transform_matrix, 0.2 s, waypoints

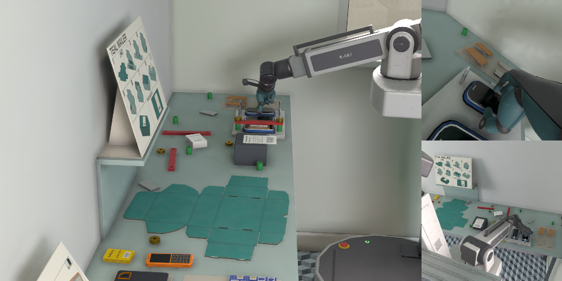R 573 -189 29, 9 -2 -100, 9 -100 3, 18, tips 17 21 105, 17 75 105, 7 32 70, -8 28 65, -17 31 56. Base. Camera 271 2451 941, 17 -91 -37, -98 -19 0
matrix: 0.991 0.093 0.094 0.573 0.095 -0.995 -0.016 -0.189 0.092 0.025 -0.995 0.029; gripper: 0.018; thumb: 0.017 0.021 0.105; index: 0.017 0.075 0.105; middle: 0.007 0.032 0.070; ring: -0.008 0.028 0.065; little: -0.017 0.031 0.056
base: 0.000 0.000 0.000

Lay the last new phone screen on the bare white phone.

matrix: 0.991 0.093 0.094 0.573 0.095 -0.995 -0.015 -0.188 0.092 0.024 -0.995 0.027; gripper: 0.002; thumb: 0.017 0.029 0.103; index: 0.018 0.067 0.103; middle: 0.007 0.032 0.069; ring: -0.008 0.028 0.063; little: -0.016 0.031 0.057
